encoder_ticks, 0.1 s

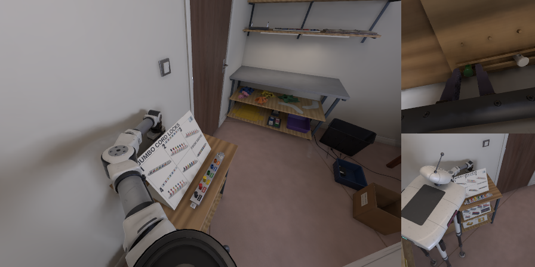R joints -31 86 102 51 94 74 111, 934 94 40, 11 12 -99, -73 68 -1, 28. Torso joints 683. Base. Camera 251 -21 682, 72 -19 -66, -25 -97 0
1694,3030,3214,2630,3115,2893,3309,28,683,0,0,2048

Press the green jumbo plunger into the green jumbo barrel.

1695,3030,3215,2632,3117,2892,3306,28,683,0,0,2048
